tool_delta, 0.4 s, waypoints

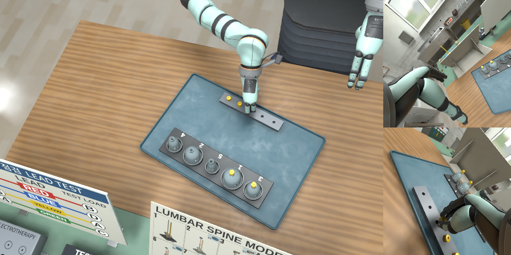R 67 1057 548, 0 100 0, -18 0 -98, 7, tips 13 29 104, 20 48 105, 6 49 105. L 261 688 443, 0 100 0, 27 0 96, 81, tips 13 10 103, 18 -89 104, 3 -90 105. Camera 1103, -10 90 42, 99 11 0

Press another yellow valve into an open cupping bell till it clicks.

R478550439500499500493t501508498i499495498m500496498 L500500500
